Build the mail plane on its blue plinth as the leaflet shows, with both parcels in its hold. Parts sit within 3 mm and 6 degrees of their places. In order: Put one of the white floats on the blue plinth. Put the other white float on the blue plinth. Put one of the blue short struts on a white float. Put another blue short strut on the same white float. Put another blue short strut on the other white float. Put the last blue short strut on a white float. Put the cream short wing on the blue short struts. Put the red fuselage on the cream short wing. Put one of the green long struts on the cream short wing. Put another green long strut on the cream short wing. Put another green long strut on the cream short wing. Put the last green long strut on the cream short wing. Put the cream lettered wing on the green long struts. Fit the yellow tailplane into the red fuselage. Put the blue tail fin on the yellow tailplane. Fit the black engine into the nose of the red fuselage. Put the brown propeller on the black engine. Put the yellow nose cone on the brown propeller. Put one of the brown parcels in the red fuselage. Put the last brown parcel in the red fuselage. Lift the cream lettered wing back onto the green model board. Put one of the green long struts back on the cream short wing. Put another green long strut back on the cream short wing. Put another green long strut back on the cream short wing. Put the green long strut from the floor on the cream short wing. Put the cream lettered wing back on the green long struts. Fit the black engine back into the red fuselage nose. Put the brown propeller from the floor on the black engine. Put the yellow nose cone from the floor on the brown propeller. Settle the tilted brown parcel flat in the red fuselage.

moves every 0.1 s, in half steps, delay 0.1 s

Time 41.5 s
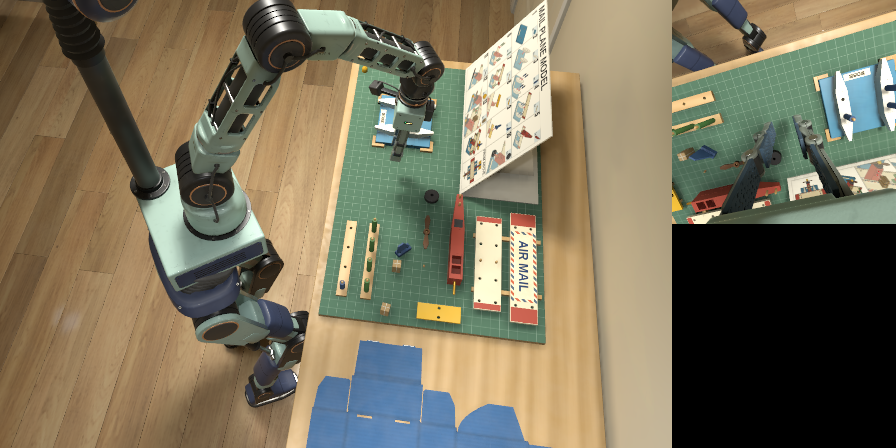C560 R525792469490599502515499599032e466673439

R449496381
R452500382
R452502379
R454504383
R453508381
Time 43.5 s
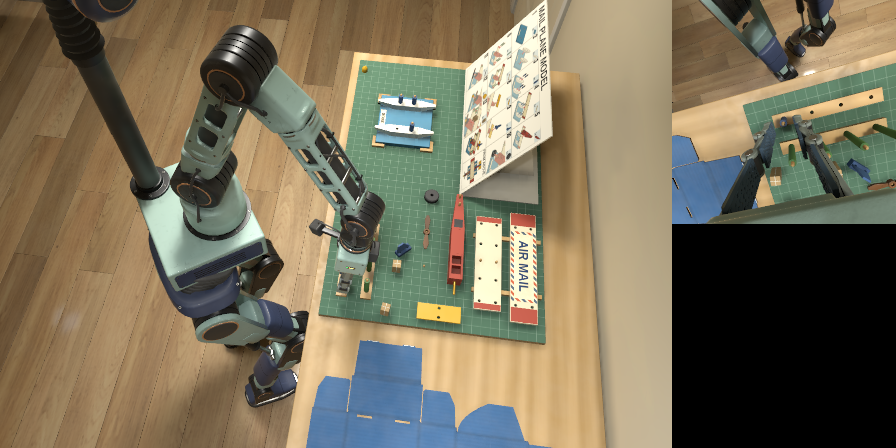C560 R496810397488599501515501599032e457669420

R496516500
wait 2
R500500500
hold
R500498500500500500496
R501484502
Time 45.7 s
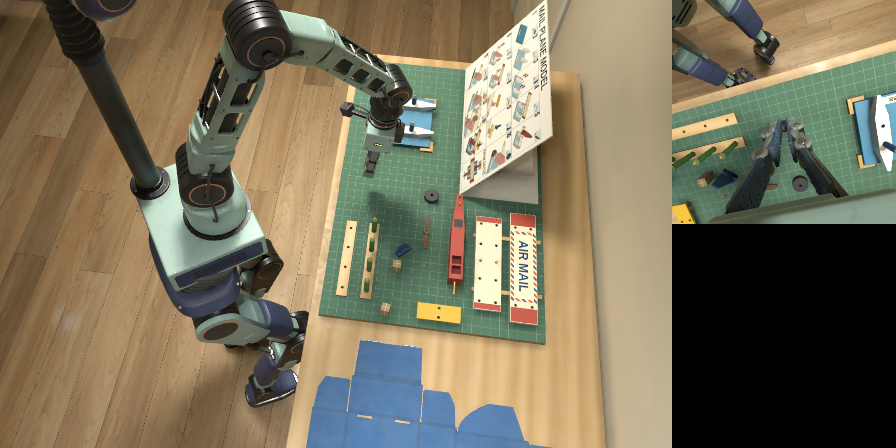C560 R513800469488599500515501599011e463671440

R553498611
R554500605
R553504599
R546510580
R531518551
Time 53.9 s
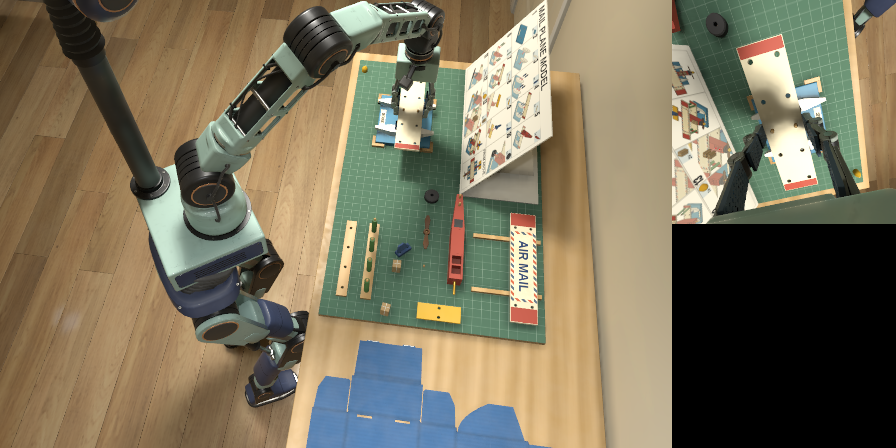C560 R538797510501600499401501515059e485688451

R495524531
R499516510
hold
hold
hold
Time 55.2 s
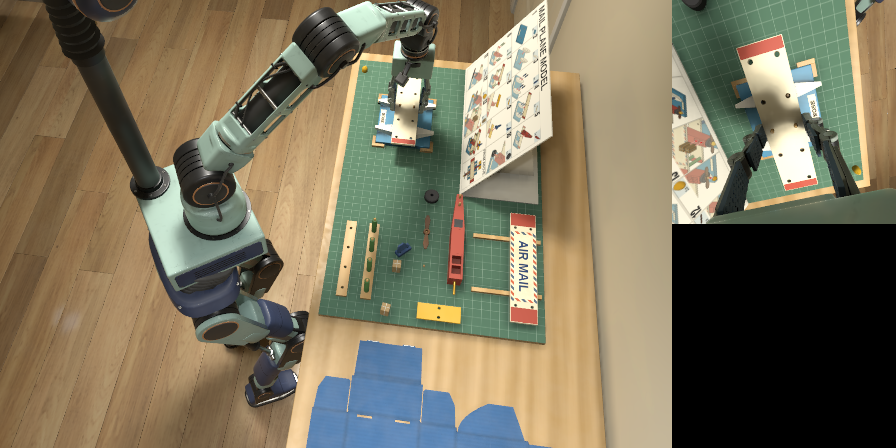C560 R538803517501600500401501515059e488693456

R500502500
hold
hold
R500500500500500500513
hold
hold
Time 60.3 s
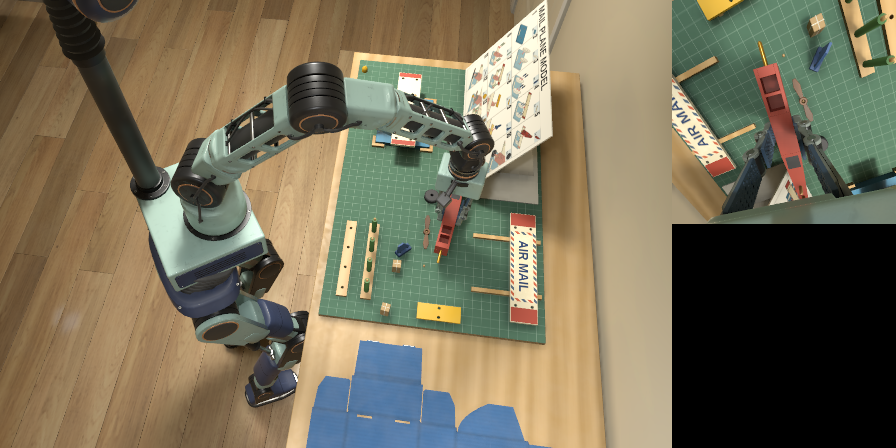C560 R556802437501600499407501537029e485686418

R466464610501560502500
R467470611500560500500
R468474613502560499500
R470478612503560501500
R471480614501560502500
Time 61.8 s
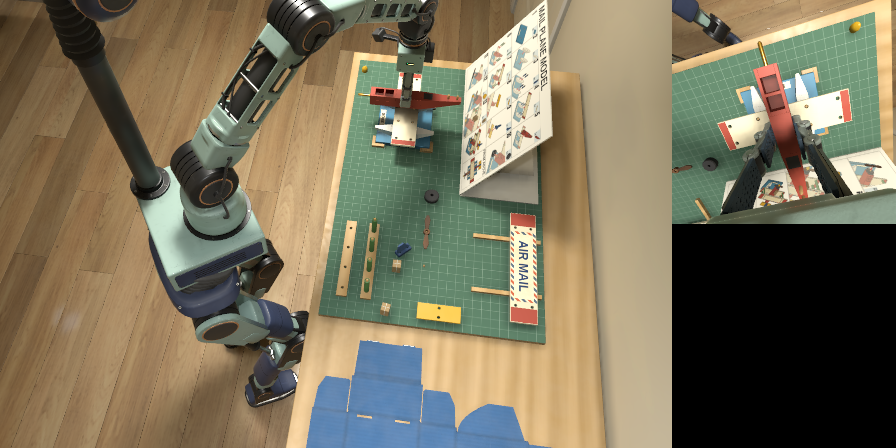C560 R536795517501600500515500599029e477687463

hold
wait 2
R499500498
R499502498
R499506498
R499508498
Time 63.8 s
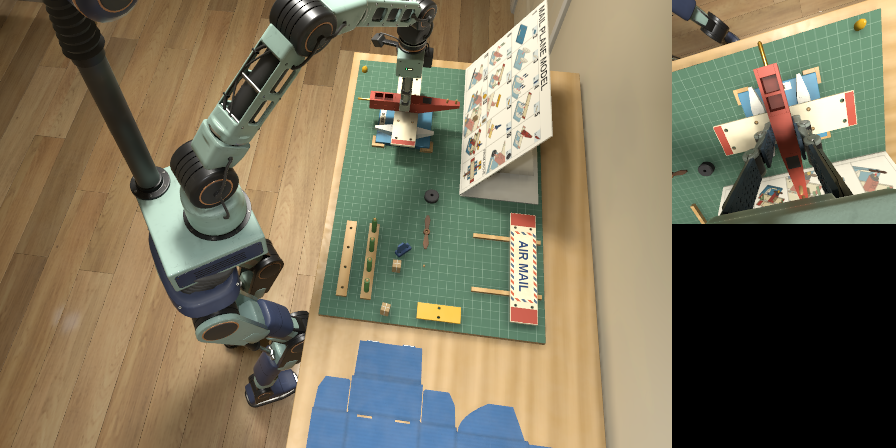C560 R536798517501600500515500599029e478688464

hold
hold
R499490498
R499474498
R499460498
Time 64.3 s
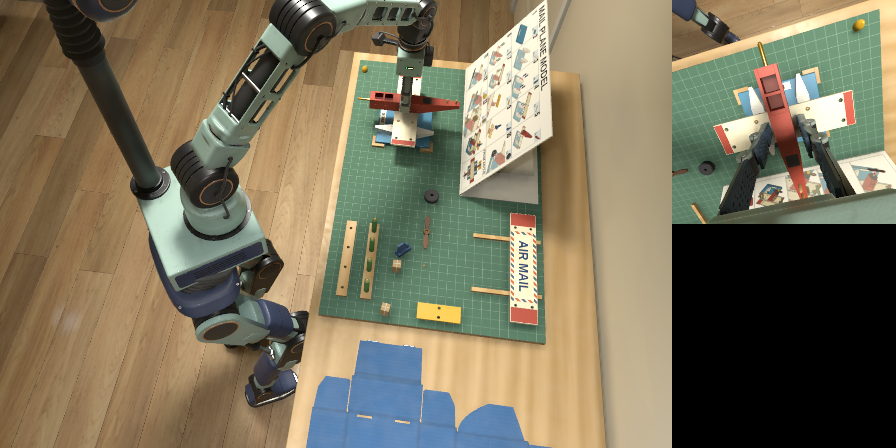C560 R536795517501600500515500599042e478687463

R499454498
R495462484500500500490
R488472458
R480484428
R476492402
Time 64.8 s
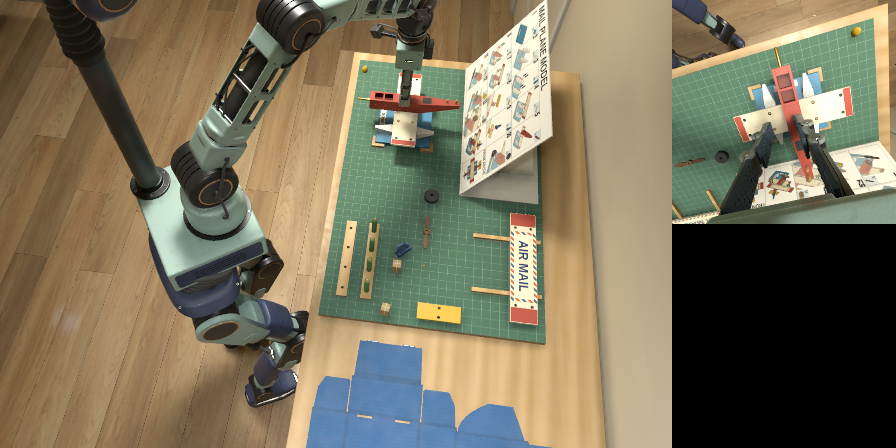C560 R533786508502600500515499599032e471680457

R473500390
R470502385
R469506383
R469508383
R470508385
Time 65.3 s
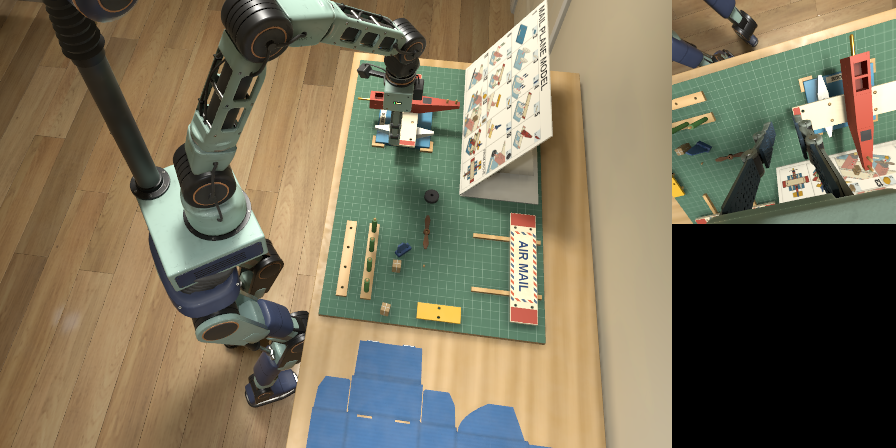C560 R526787480502600501515499599032e461671444

R470510385
R472512384
R472514388
R472518393
R474522403
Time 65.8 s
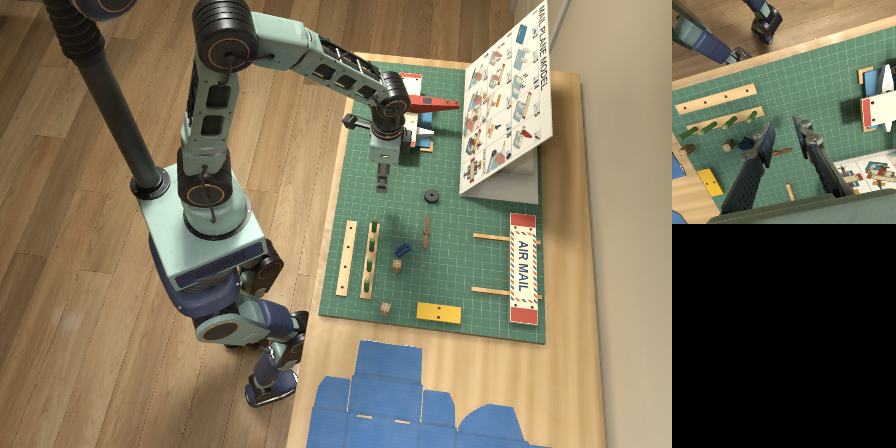C560 R517791445502600501514499599032e449666433

R480526425
R490528457
R497524483
R500512496
hold
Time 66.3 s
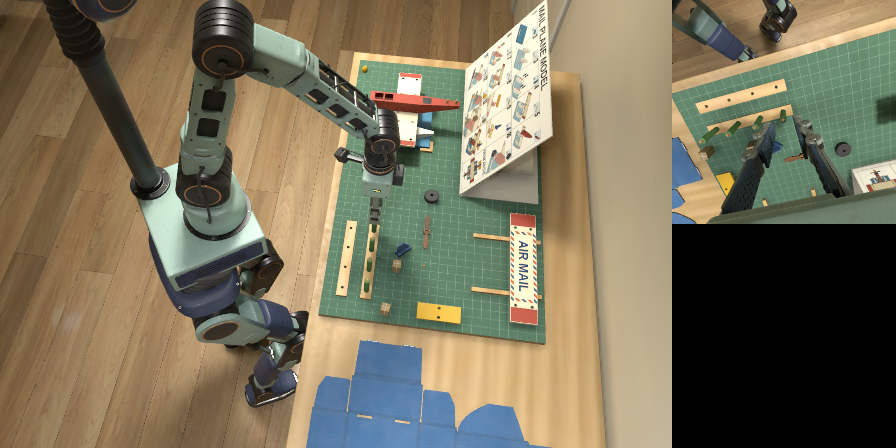C560 R514797434501600500514500599032e451666431

hold
hold
R498518501
R498536501499502503500
R501540502
R501534502500500500500
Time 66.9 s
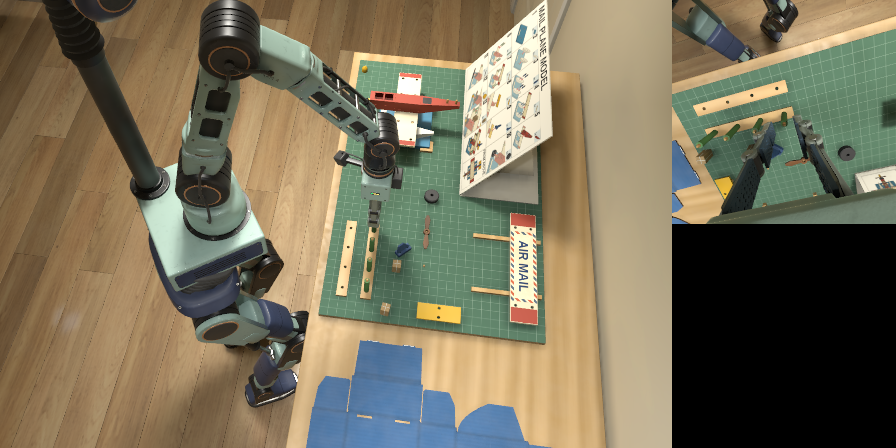C560 R514802434500600500515500599032e456668431

R500526500
R500518500499500498476
R500510500
hold
hold
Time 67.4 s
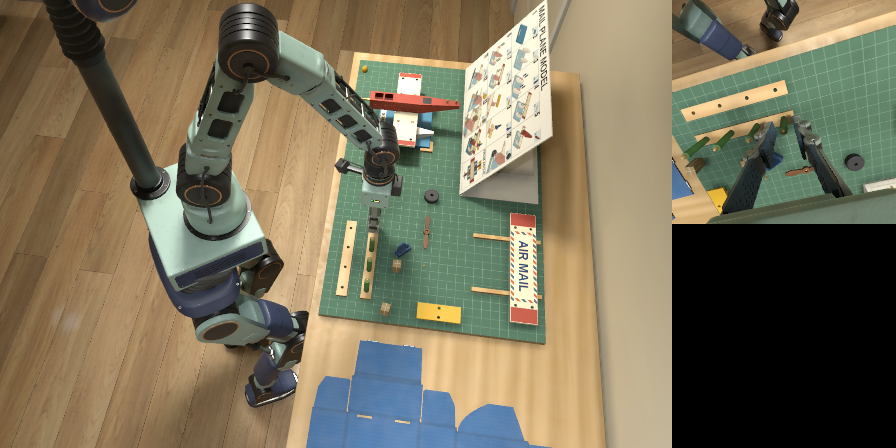C560 R514808435500600499515501599025e459669432

hold
hold
R500498500
R500484500500500500496
R501466506
R509454530
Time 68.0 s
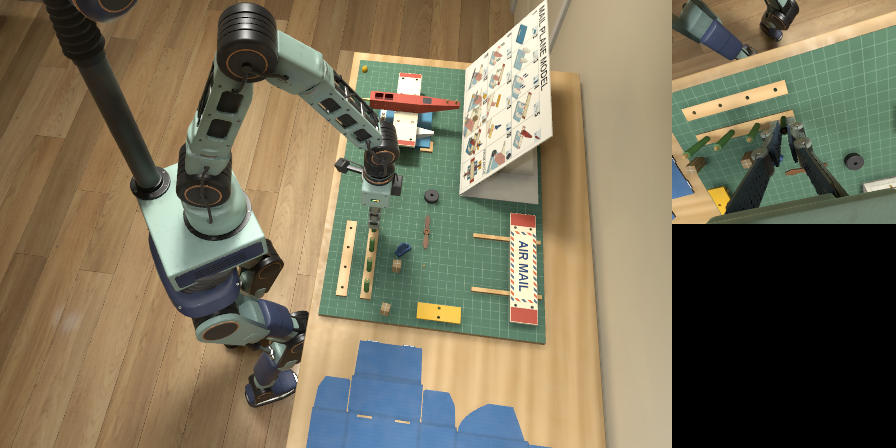C560 R514805435501600499515501599011e456668432

R516450558
R525450583
R529452602
R531460610
R533462613
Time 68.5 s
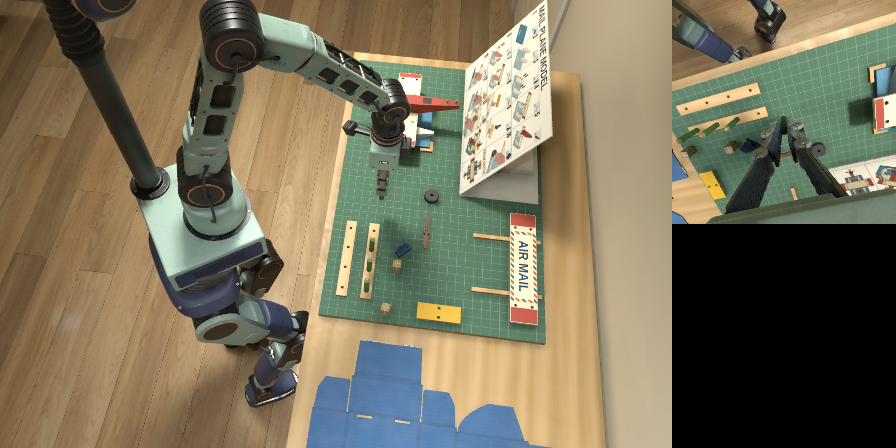C560 R520792455500600499515501599011e454668437

R533466616
R532470614e537516527
R533474616e542522531
R533478613e541526541
R535480615
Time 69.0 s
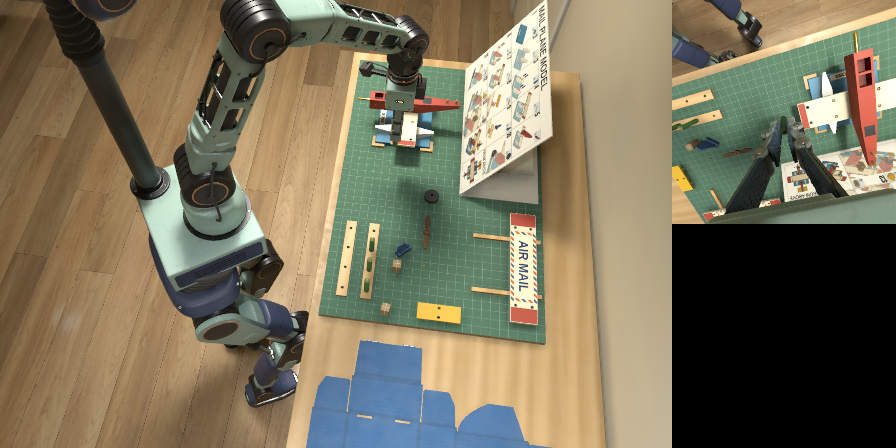C560 R529783486500600499515501599011e465673447

R534484617
R536490616
R536494616503498498500
R534500617
R533510613
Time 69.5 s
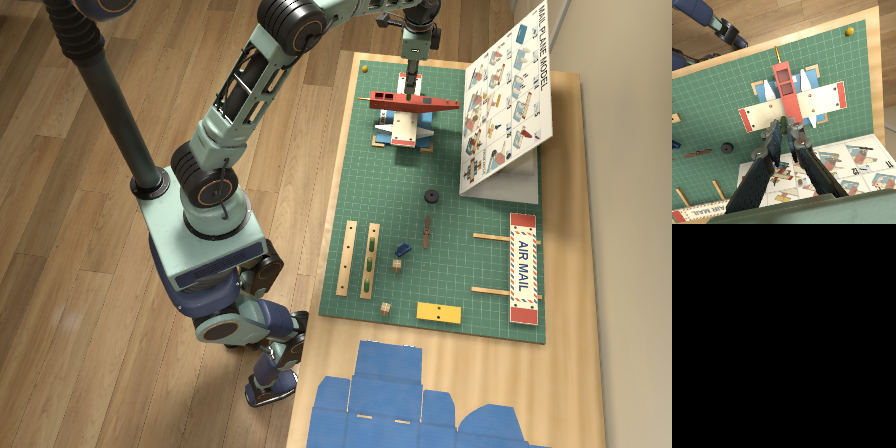C560 R538779516500600499515501599011e475684461

R532526602
R529542586
R519546554
R509540523
R505522504
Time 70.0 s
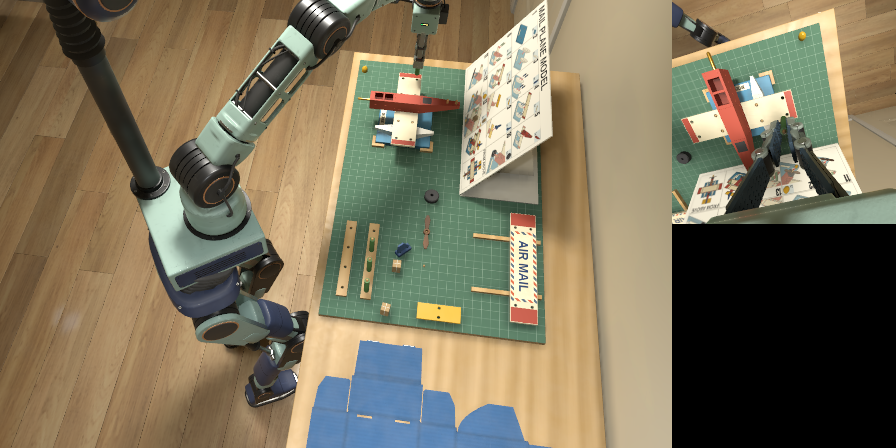C560 R545787540500600499514501599011e485704478

R502508499
hold
hold
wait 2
R499502498
R499506498500502500500
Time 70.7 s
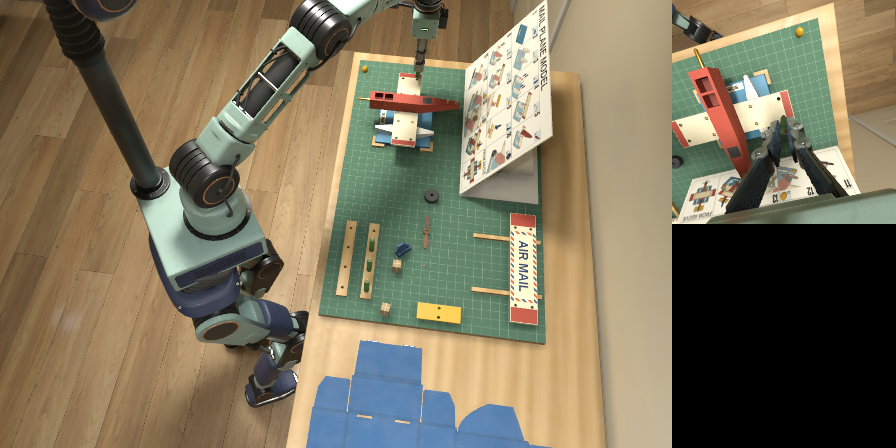C560 R545791541501600500514500599011e485705479

R500508500
R501510502
R500510500
R500506500
hold
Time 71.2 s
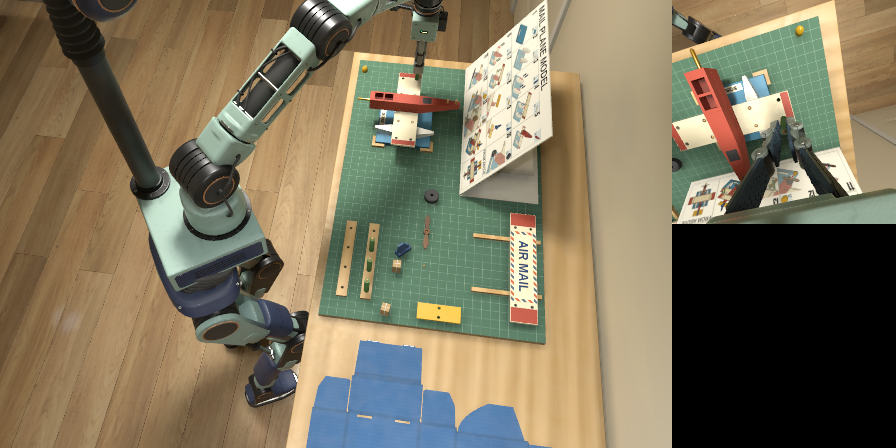C560 R545793541501600500515500599011e485705479

hold
R500502500500500500513
hold
hold
hold
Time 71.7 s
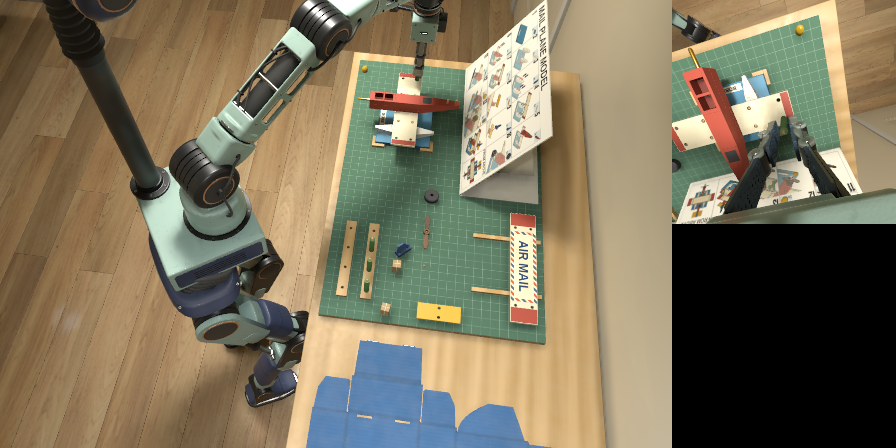C560 R545793541501600500515500599024e485705479

R500496500
R500482500
R499466498
R497460490
R492464475500500500508
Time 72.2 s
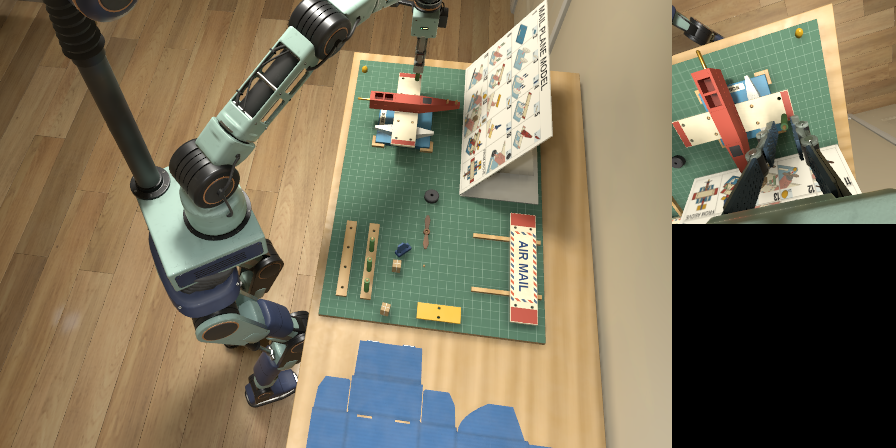C560 R545788540501600500515499599024e485704478

R485476444
R478486413
R471494391
R468500381
R467504380
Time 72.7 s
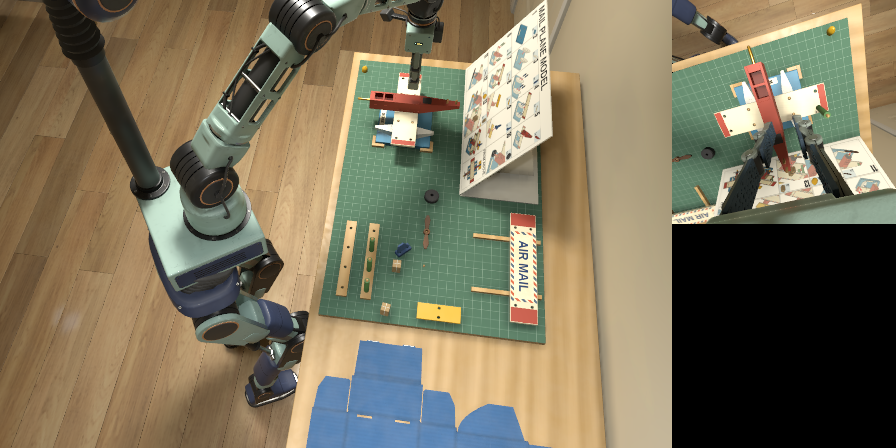C560 R539784516502600501515499599032e476684461

R466506378
R466508378
R467508380
R467510380
R466510383
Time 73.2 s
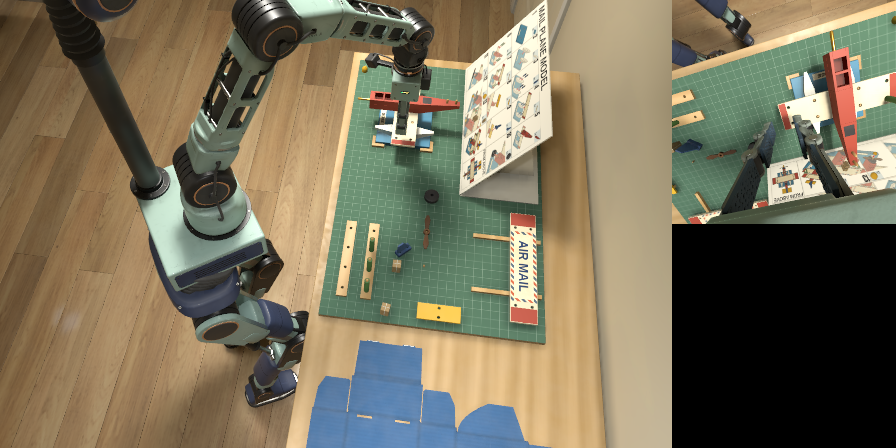C560 R530786486502600501515499599032e465673447

R468510381
R468510381
R467510380
R467512380
R467514380
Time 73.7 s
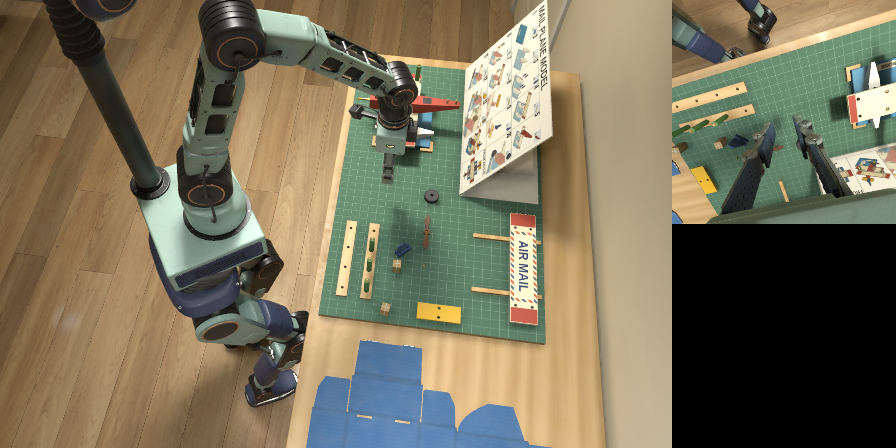C560 R521789453501600501515499599032e453667435

R468516381
R470520392
R474522408
R483526438
R492528467
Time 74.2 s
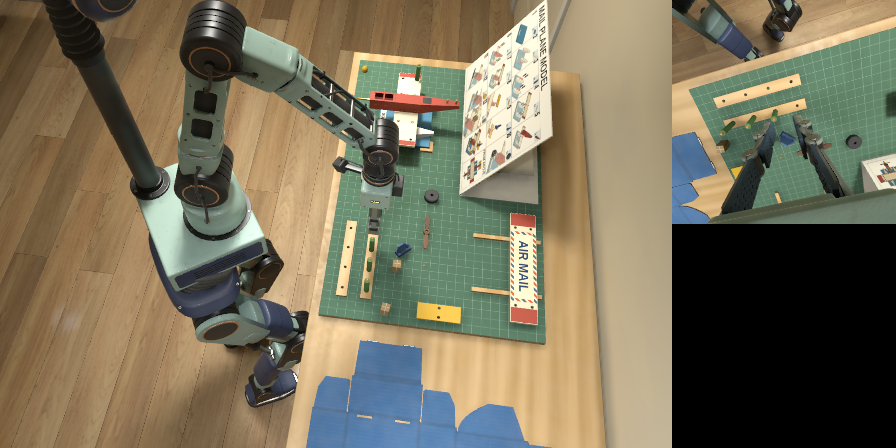C560 R512795423501600501515499599032e448665428

R497518488
R501506497
R500500500
hold
R500502500498498501500
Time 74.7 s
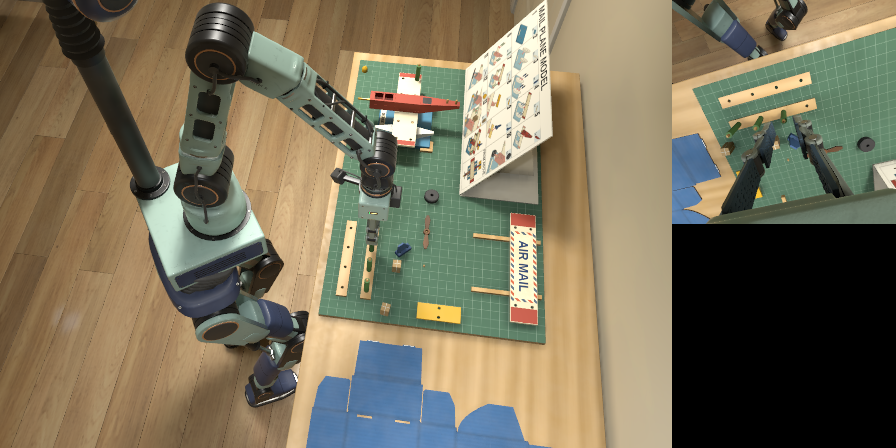C560 R512797421501600500515500599032e449666428

R500518500
R500534500
R500540500
R500534500
R500526500
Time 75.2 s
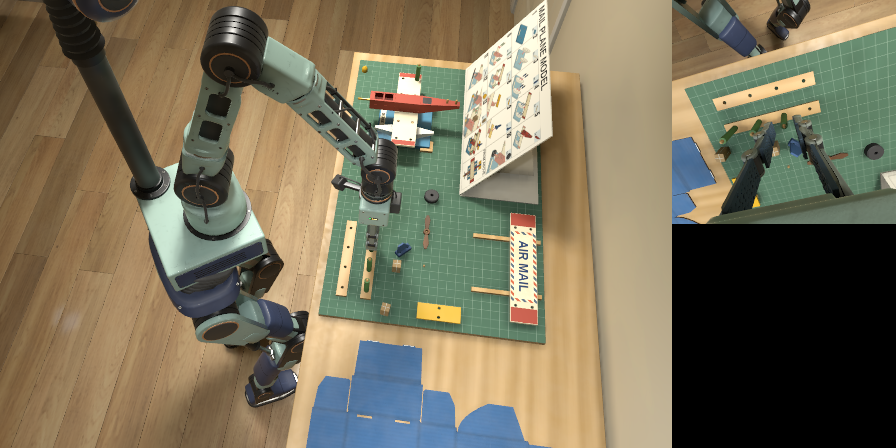C560 R512804421500600500515500599032e455667428

R500520500500500500476
hold
hold
hold
hold
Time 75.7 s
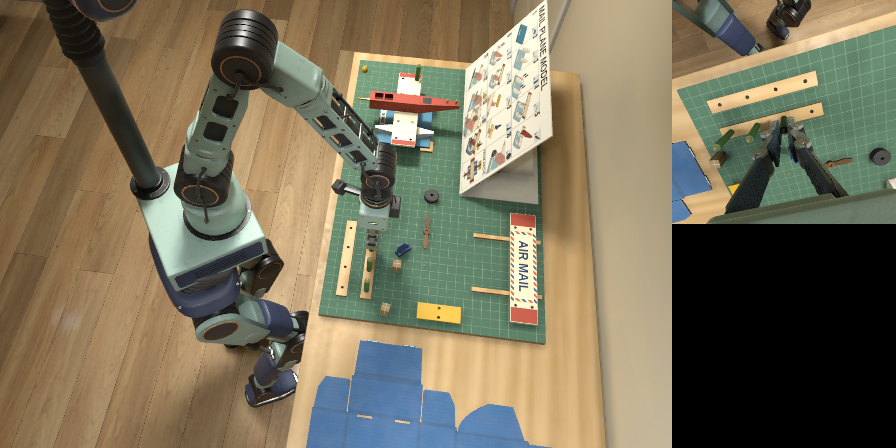C560 R512808421500600500515500599011e458669428

hold
R500498500500500500496
R501484502
R502468508
R504458530
R509454558
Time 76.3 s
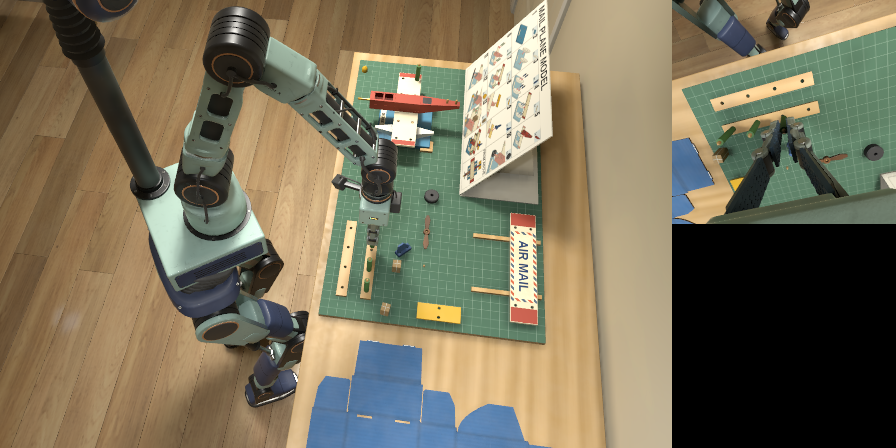C560 R513802424500600500515500599011e453667429

R518452583
R523452603
R522456613
R522460618
R523464615
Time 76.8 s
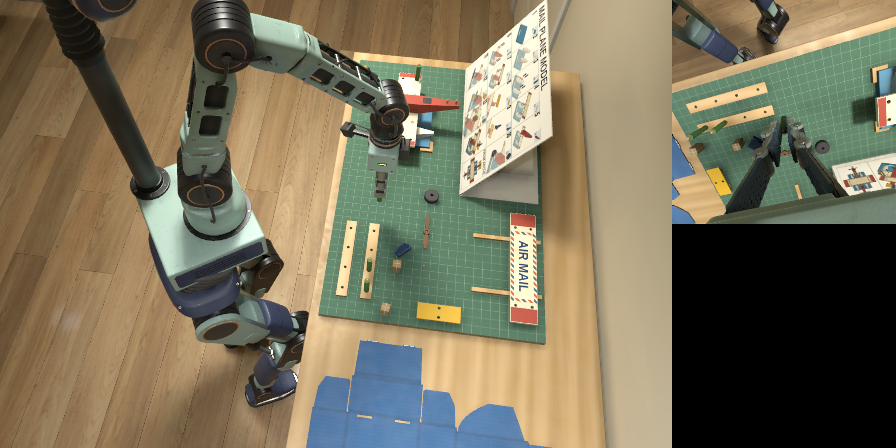C560 R518790449500600499515501599011e450666434

R524466617
R522468618
R522472618502500499500e533514527
R523474619
R526476620
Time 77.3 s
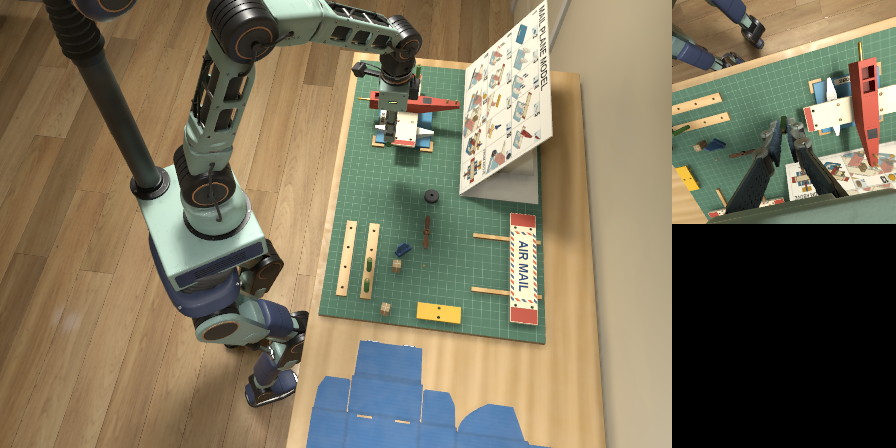C560 R524781481500600499515501599011e456669442

R525482618
R523484619
R523490622
R524496621
R525506618
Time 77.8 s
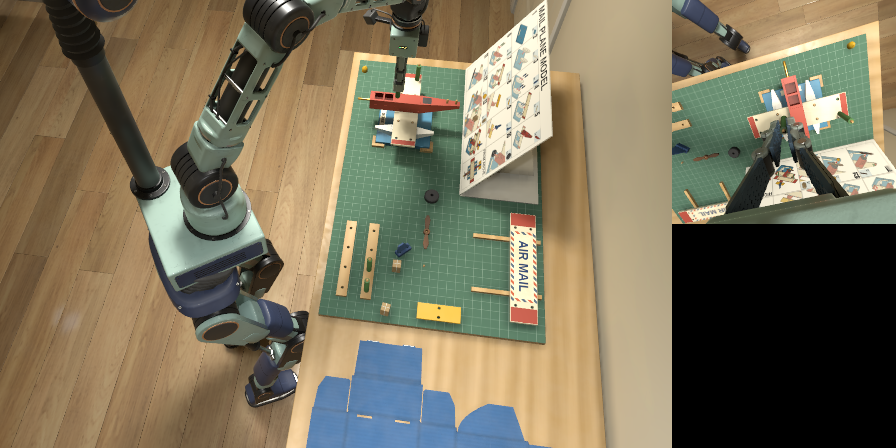C560 R531776514500600499515501599011e469678456

R525518618
R522540599
R519556577
R512556547503500498500
R504546519
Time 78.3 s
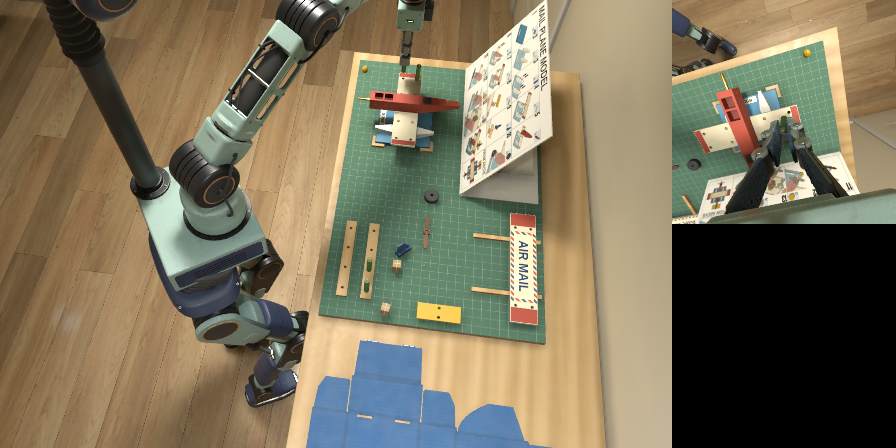C560 R536786541500600499515501599011e480697476

R501526502
hold
R502498499
hold
hold
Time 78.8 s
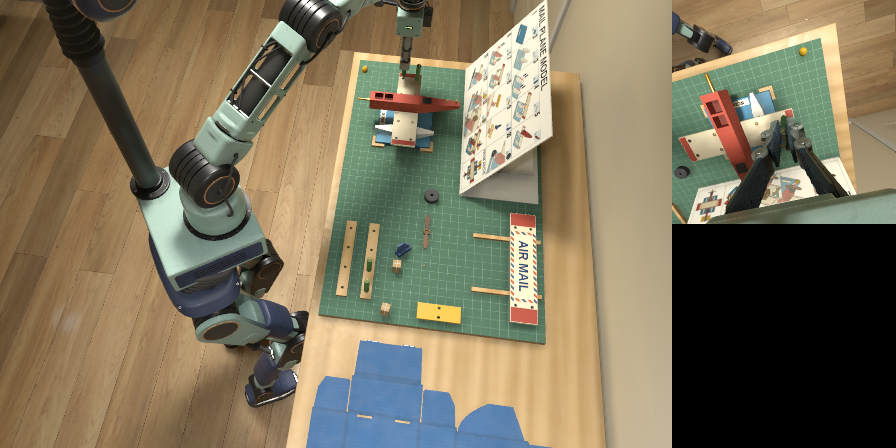C560 R537790542501600500515500599011e481699478

R502502499
R502504499
R502506499
R499510498
R500512500
R500510500
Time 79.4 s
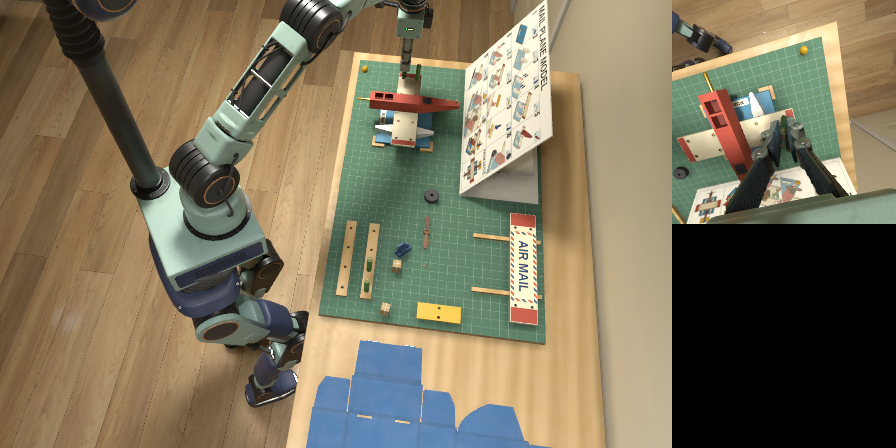C560 R537792542501600500515500599011e481700478

R500506500
hold
hold
R500500500500500500513
hold
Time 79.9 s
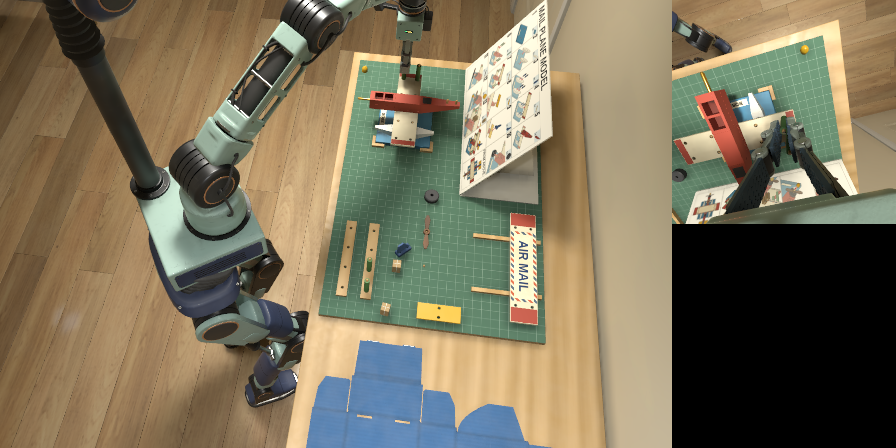C560 R537793542501600500515500599011e481700478

hold
hold
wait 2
R500490500
R500472500
R498460497
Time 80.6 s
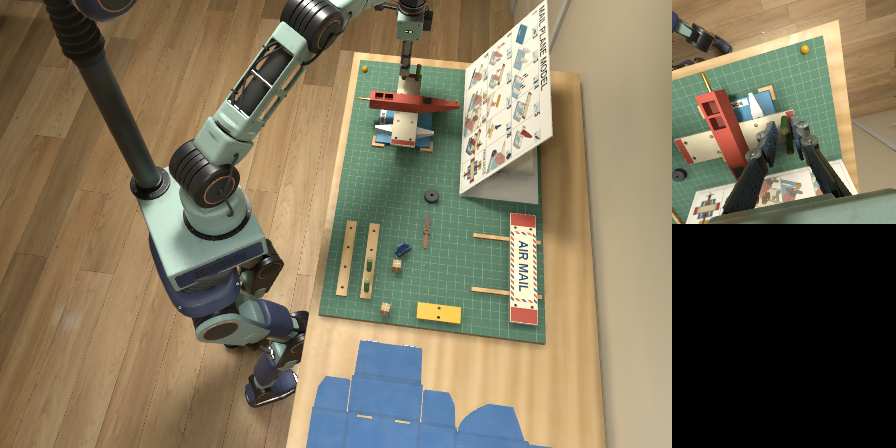C560 R537793542501600500515500599024e481700478

R496462486
R493470462500500500508
R485482429
R480490402
R478496387
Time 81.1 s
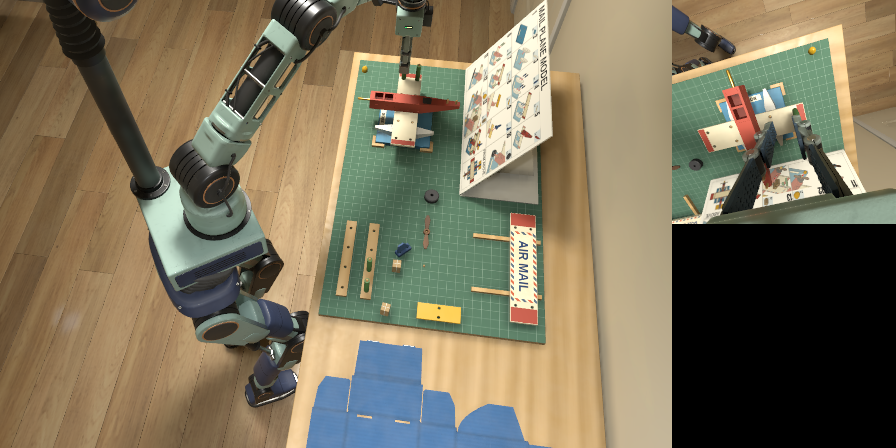C560 R534784531501600501515499599032e475687467

R477500378
R476504379
R474506376
R475506377
R477508381
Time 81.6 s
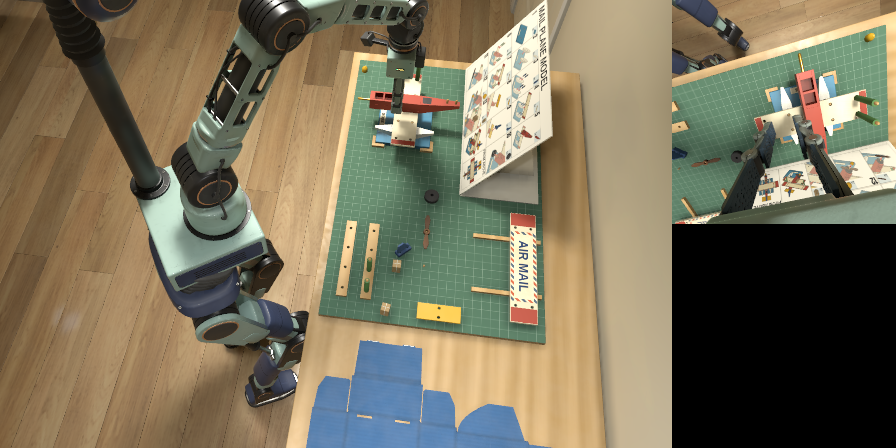C560 R528784501502600501515499599032e466675451

R478508375
R477508378
R477508381
R477510378
R476510376
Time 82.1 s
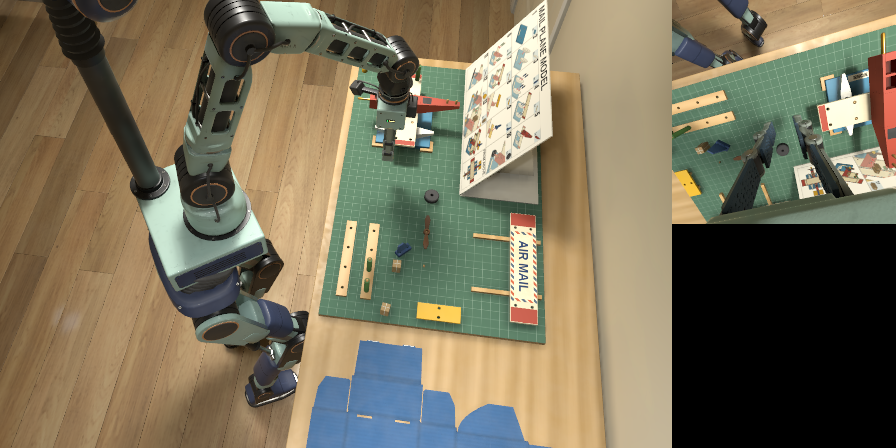C560 R522787467501600501515499599032e454668438

R476510379
R477510381
R477512378
R478514380
R479518384
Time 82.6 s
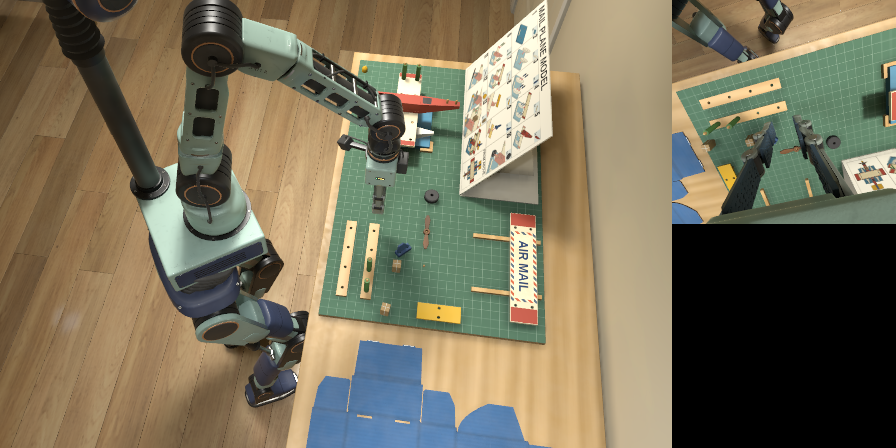C560 R515790433501600501515499599032e446665430

R479520396
R485524421
R491528454
R498522480
R501510495
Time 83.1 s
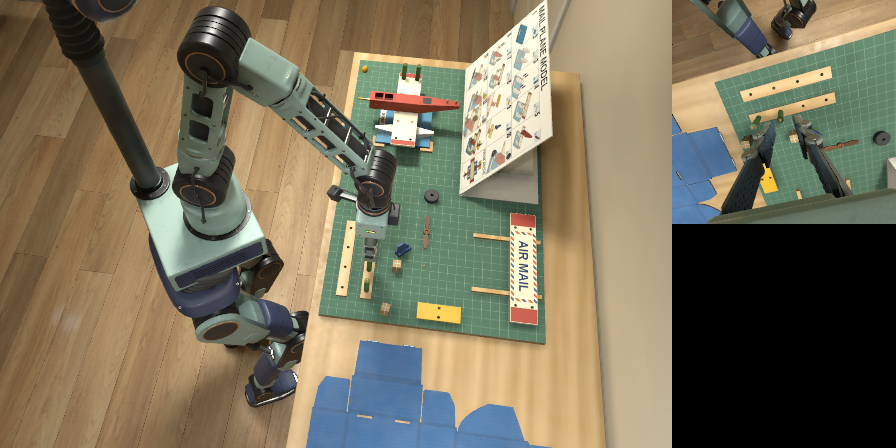C560 R510797409501600501515499599032e449666425

hold
R500500500
hold
R500510500
R500528500
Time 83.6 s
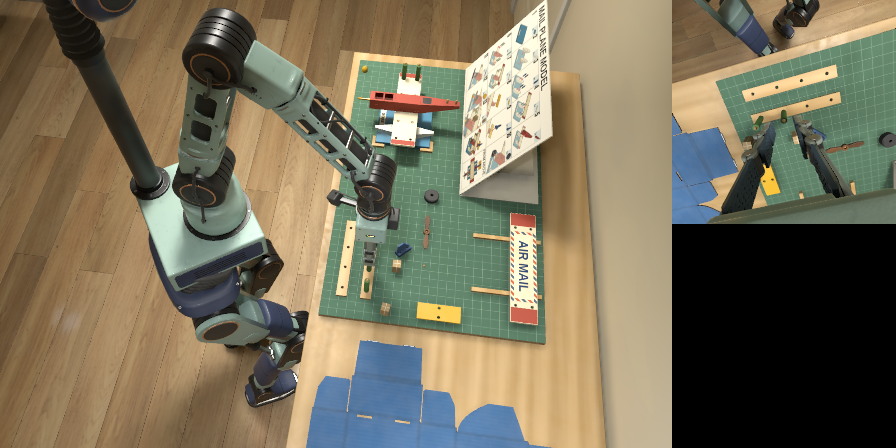C560 R510798409501600500515500599032e450666425

R500538500498500501500
R500536500e526508489
R500530500
R500524500
R500514500500500500476
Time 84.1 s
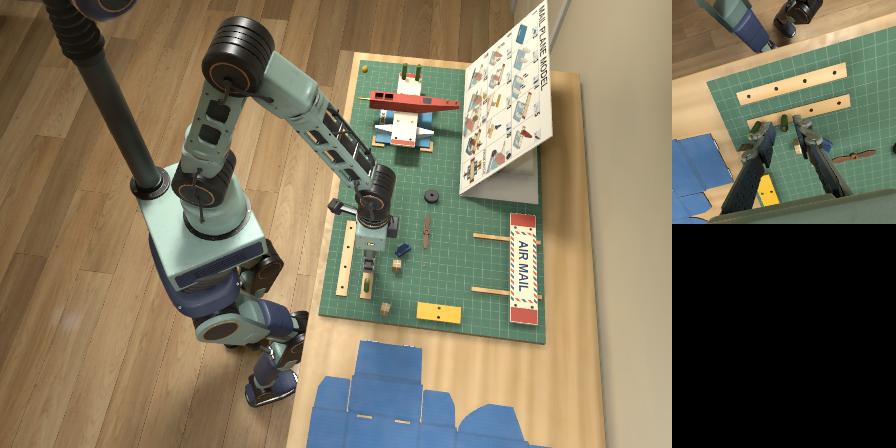C560 R510807408500600499515501599032e457669423

R498506501
hold
R500500500
hold
hold
R500490500500500500496
